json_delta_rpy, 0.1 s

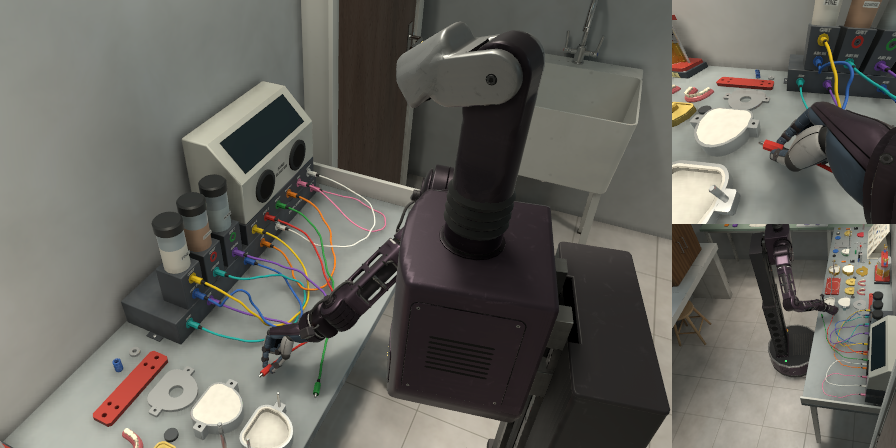R 390 -203 57, 25 55 -80, 90 -43 -2, 2, tips 14 29 104, 13 50 106, 6 37 53, -8 34 48, -18 35 43. Base. Camera 80 476 1012, 19 -76 -62, -97 -25 0

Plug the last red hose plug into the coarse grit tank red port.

{"arm": {"position": {"x": 3.3, "y": -5.6, "z": 17.2}, "rotation": {"roll": 0.7, "pitch": 1.6, "yaw": -3.3}, "grip": 0.00, "thumb": {"thumb_x": -0.1, "thumb_y": 2.7, "thumb_z": -1.4}, "index": {"index_x": 0.6, "index_y": -2.8, "index_z": -1.8}, "ring": {"ring_x": -1.0, "ring_y": 0.7, "ring_z": -0.5}}}
